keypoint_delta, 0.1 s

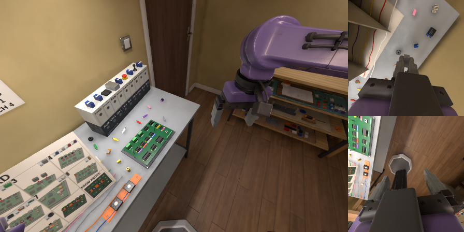R 171 304 260, 0 100 0, 100 0 5, 94. L -685 524 137, -5 100 -4, -97 -4 24, 14. Base. Camera 1545, 0 74 68, 100 0 0

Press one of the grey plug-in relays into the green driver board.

R500500500500500500500500500 L539477543521502507489499501 B500500500
